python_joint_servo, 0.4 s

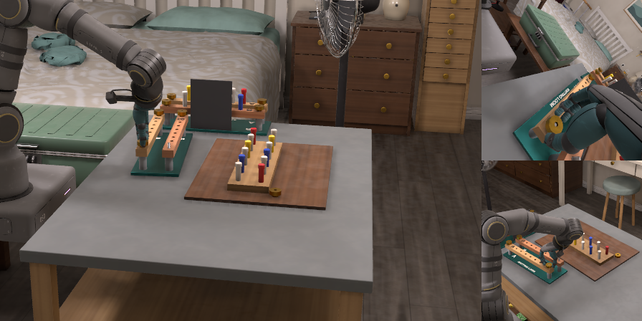R joints -56 11 -62 111 43 83 -127, 372 87 82, 1 -1 -100, -28 96 -1, 28, tips 12 19 104, 18 59 105, 3 60 105. Torso joints 364. Base. Camera 834 -1588 662, -13 93 -34, 99 15 2
arm.servo_j([-0.975, 0.198, -1.086, 1.942, 0.758, 1.452, -2.213])
arm.gripper.move(0.028)
arm.move_thumb(0.012, 0.019, 0.104)
arm.move_index(0.018, 0.059, 0.105)
arm.move_middle(0.003, 0.060, 0.105)
torso.move(0.364)
base.move(0.000, 0.000, 0.000)

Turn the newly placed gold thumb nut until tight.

arm.servo_j([-0.809, 0.433, -0.890, 1.692, 0.622, 1.783, -2.736])
arm.move_thumb(0.011, 0.020, 0.104)
arm.move_index(0.018, 0.058, 0.105)
arm.move_middle(0.004, 0.060, 0.105)
